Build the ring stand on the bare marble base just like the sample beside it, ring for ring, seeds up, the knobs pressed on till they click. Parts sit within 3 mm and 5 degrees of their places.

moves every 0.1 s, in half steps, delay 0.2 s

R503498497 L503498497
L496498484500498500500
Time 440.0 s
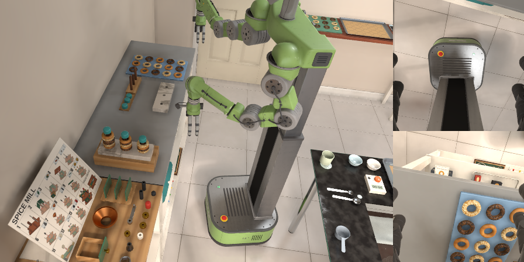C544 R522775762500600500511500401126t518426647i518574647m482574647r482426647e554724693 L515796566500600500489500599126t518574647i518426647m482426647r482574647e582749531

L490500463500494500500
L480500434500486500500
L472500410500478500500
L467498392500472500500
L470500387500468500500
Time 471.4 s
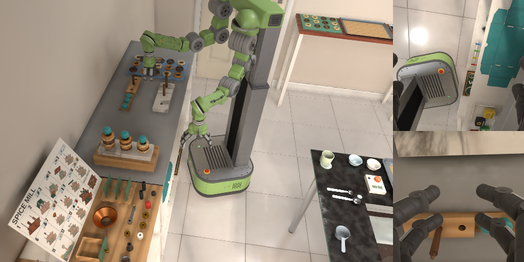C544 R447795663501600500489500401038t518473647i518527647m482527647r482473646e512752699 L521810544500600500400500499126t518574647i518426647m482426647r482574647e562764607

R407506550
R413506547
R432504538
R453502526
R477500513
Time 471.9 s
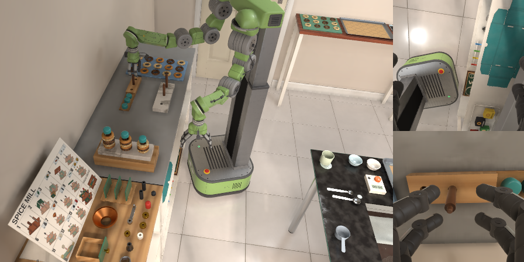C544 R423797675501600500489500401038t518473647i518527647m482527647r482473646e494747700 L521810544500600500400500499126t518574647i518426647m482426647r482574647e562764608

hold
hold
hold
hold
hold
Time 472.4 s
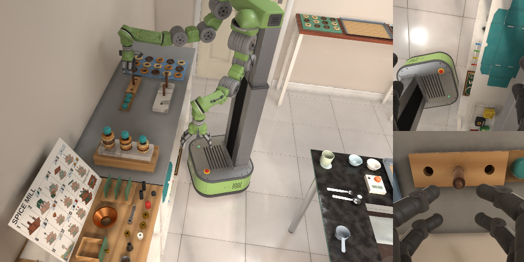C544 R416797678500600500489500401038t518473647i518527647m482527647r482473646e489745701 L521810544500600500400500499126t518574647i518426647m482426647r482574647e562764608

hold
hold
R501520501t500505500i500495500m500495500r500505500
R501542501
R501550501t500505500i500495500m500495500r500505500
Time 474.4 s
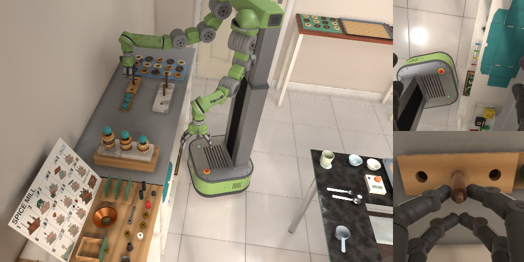C544 R416807678500600500489500401013t518486647i518515647m482507647r482493647e490750701 L521810544500600500400500499126t518574647i518426647m482426647r482574647e562764608

hold
Ri500489496r500508496
Rt500507497m500492496
R503496503t500508497m500491496r500509496
R503486503i500488496
R503472500
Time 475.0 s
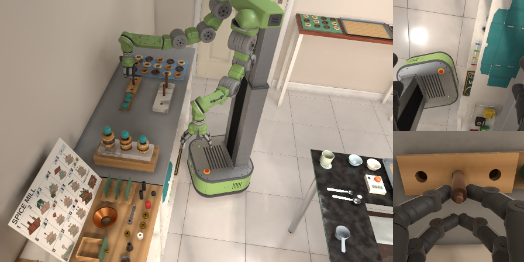C544 R416807678500600500489500401011t518487646i518514646m482506646r482494645e490750701 L521810544500600500400500499126t518574647i518426647m482426647r482574647e562764608

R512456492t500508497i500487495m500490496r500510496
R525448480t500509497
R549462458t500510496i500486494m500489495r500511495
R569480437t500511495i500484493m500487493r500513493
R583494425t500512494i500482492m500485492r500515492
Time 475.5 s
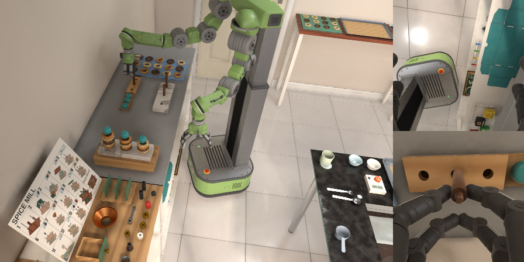C544 R418799676500600500489500401011t518488646i518514647m482505646r482494646e491748700 L521810544500600500400500499126t518574647i518426647m482426647r482574647e562764608

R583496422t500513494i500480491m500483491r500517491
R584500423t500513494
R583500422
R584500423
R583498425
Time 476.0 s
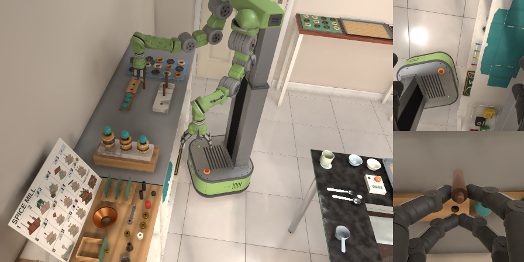C544 R437796658499600500489500401010t518488646i518514646m482505645r482494645e503752694 L521810544500600500400500499126t518574647i518426647m482426647r482574647e562764608

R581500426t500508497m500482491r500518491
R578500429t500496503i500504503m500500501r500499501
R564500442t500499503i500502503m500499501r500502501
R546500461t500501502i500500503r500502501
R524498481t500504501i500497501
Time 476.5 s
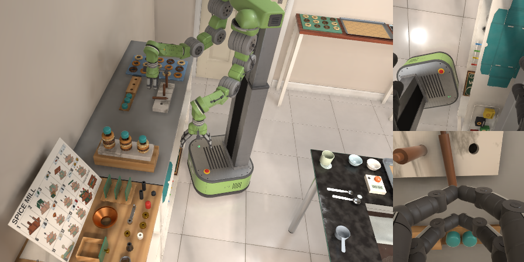C544 R458797638500600500489500401000t518493645i518506644m482506646r482494646e514755688 L521810544500600500400500499126t518574647i518426647m482426647r482574647e562764608

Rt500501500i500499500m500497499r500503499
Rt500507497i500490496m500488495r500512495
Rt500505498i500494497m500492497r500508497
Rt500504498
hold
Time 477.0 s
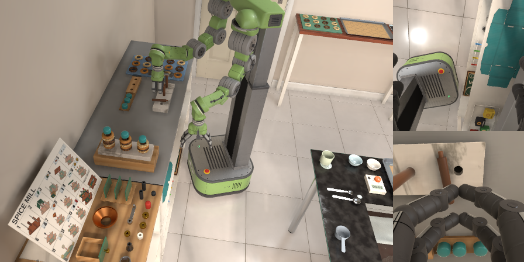C544 R464797633500600500489500401000t518494647i518507647m482506647r482494647e516755686 L521810544500600500400500499126t518574647i518426647m482426647r482574647e562764608

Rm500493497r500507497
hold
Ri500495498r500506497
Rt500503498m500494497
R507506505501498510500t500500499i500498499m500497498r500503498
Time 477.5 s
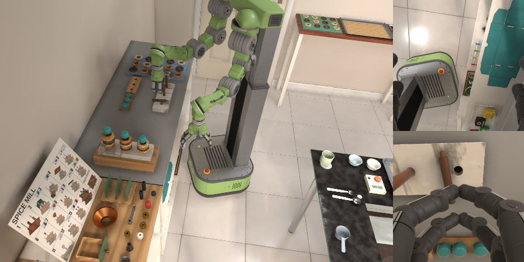C544 R464797633500600500489500401000t518495647i518507646m482506647r482494647e516755686 L521810544500600500400500499126t518574647i518426647m482426647r482574647e562764608

R515516508502496526500t500492500i500507500m500507499r500493499
R519522509503496536500t500485500i500514500m500515499r500485499
R518520511501496540500t500485500i500515500m500516500r500484500
R515518511501494540500t500491500
R517520509502494538500m500505500
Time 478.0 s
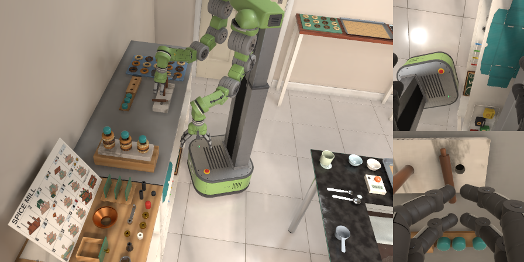C544 R466800633486599501491499400010t518486646i518512646m482512646r482488646e522761689 L521810544500600500400500499126t518574647i518426647m482426647r482574647e562764608

R515520508504494540500
R514520509502496541500
R514520509502494541500i500499500m500499500r500501500
R517522509501494540500
R515528511503494536500
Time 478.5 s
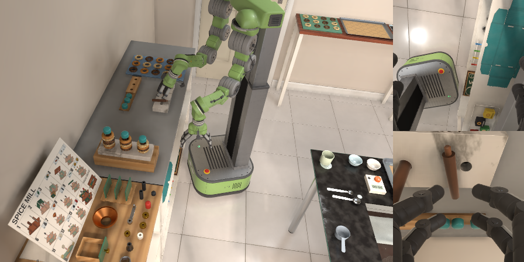C544 R468804635452588501496499400029t518478646i518523646m482523646r482477647e536772698 L521810544500600500400500499126t518574647i518426647m482426647r482574647e562764608

R512536510501496531500
R508540509502498520500
R504538507
R503524506499500501500
R501510504
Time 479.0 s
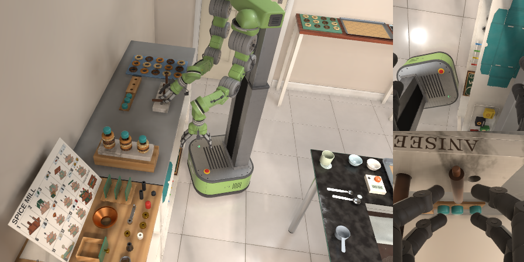C544 R471812637430571500501500400028t518478646i518522646m482522646r482478646e543779708 L521810544500600500400500499126t518574647i518426647m482426647r482574647e562764607

Rt500501500i500501501
hold
Rr500501500
Rt500505500i500496500m500496500r500505500
hold
Rt500505500i500496500m500496500r500505500
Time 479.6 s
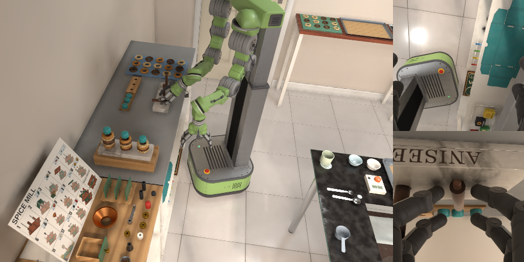C544 R471814637429570499501499400028t518478646i518521646m482522646r482478646e544780709 L522810544500600500400500499126t518574647i518426647m482426647r482574647e562764607

R501506504t500505500i500495500m500496500r500505500
Rt501505500m500496500r500505500
Rt501505500i500495500m500496500r500505500
Rt500505500i500495500m500496500r500505500
Rt500505500i500495500m500496500r500505500
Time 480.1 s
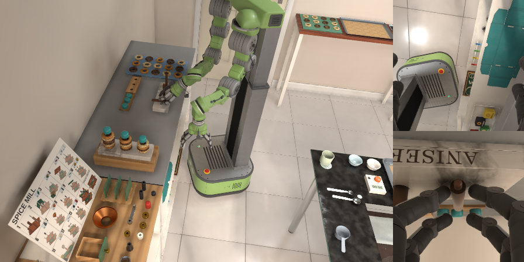C544 R471814637429570499501499400018t518485647i518518647m482516646r482486647e544780709 L522810544500600500400500499126t518574647i518426647m482426647r482574647e562764607

R501508504t500503500i500497500m500495500r500505500
Rt500500499i500499499m500495500r500505500
Rm500495500r500505500
Rm500495500
Rt501503499i500497499m500497498r500503498
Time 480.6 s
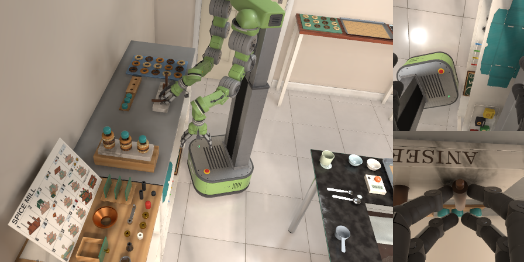C544 R471814637429570499501499400013t518488647i518517647m482510646r482493647e544780709 L522810544500600500400500499126t518574647i518426647m482426647r482574647e562764607

Rt501512495i500484494m500486492r500515491
Rt501520491i500473488m500475485r500526484
Rt500522489i500468484m500471482r500530481
Rr500529481
hold
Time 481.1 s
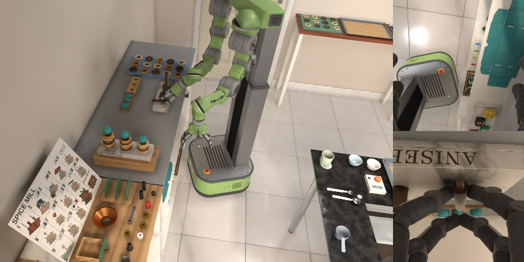C544 R470814637429570499501499400010t518489646i518515646m482506645r482496645e544780709 L521810544500600500400500499126t518574647i518426647m482426647r482574647e562764607

Ri500470484r500528482
hold
R501498504
R501486504
R504466496t501520489i500471485m500473483r500527482
R511448485t501514493i500479491m500481490r500519489
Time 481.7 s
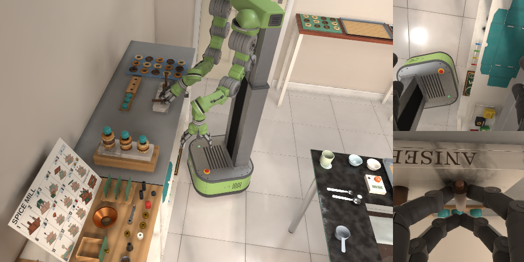C544 R471814637429571499501499400010t518490646i518515646m482506645r482496645e544780709 L521810544500600500400500499126t518574647i518426647m482426647r482574647e562764607

R514446477t500509496i500486495m500488494r500512494
R514454477
R509470483521480500500
R505486493547454501500
R501496501564436499500i500485494m500486494r500513493
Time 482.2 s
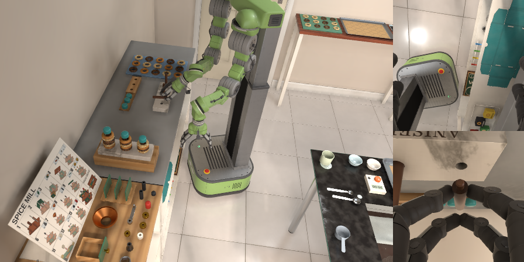C544 R473804633429571499501500400011t518489646i518515646m482507645r482496645e543777704 L521810544500600500400500499126t518574647i518426647m482426647r482574647e562764607

R501500504568432500500t500512494i500482492m500483491r500517491
R503500503569430499500t500515493i500478490m500480489r500520489
R503500503571430500500t500517492i500475488m500477487r500523487
R501498501571430500500t500519490i500472486m500475485r500525484
R501500501568430500500t500521489i500470484m500472483r500528482
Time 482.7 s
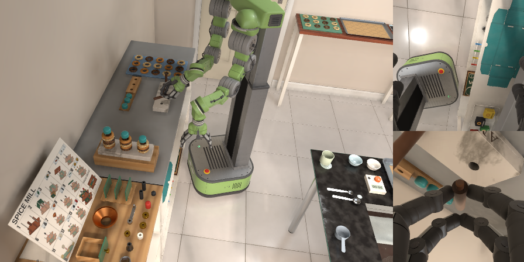C544 R473802632430571500547547425010t518489646i518515646m482507645r482496645e543774704 L521810544500600500400500499126t518574647i518426647m482426647r482574647e562764608

R501498501568430500500i500469484
R501498504569430499500
R503498503571430500500
R503498503569430499500
R503500503568430500500
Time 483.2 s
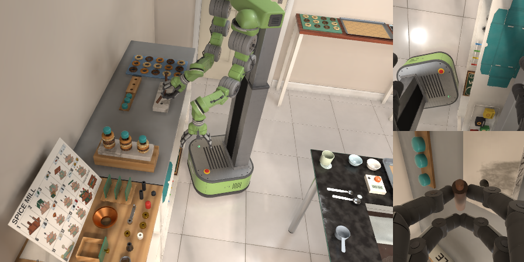C544 R473802632429571500571571503010t518489646i518515646m482506645r482496645e543771704 L521810544500600500400500499126t518574647i518426647m482426647r482574647e562764607

R501498501568430500500
R503500503569430502500
R501498501571430500500
R501500504569430499500
R500498503568430500500
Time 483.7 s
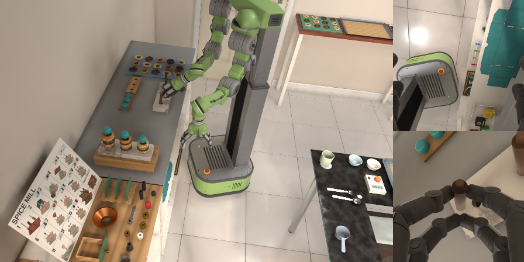C544 R473802632429571500544544578010t518489646i518515646m482506645r482496645e543768705 L521810544500600500400500499126t518574647i518426647m482426647r482574647e562764607

R501498504550450501500
R503498503524476500500
Ri500470484
Rt501514494i500479491m500481490r500519490
Rt501509496i500486494m500488494r500512494
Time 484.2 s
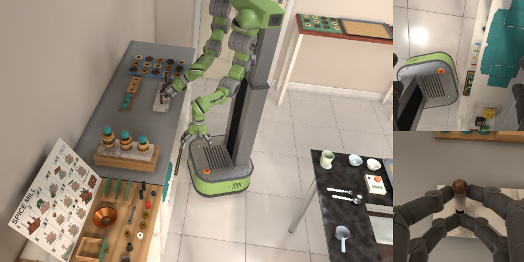C544 R473802632429571500500500600010t518489646i518515646m482506645r482496645e543765705 L521810544500600500400500499126t518574647i518426647m482426647r482574647e562764607

R504502502
R506508500
R504510502m500487494
R503512503
R503516503
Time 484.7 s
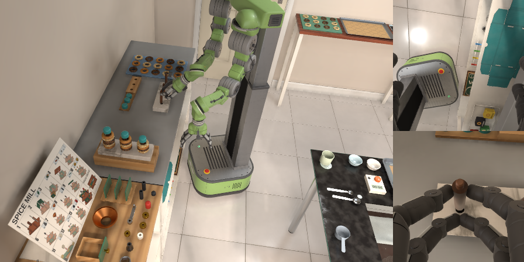C544 R474803632429571500500500600011t519489646i518515646m482507645r482496646e543765705 L521810544500600500400500499126t518574647i518426647m482426647r482574647e562764607

R503520503e501490501 Le500502500
R503516503
hold
hold
R501498501t499510496i501486495
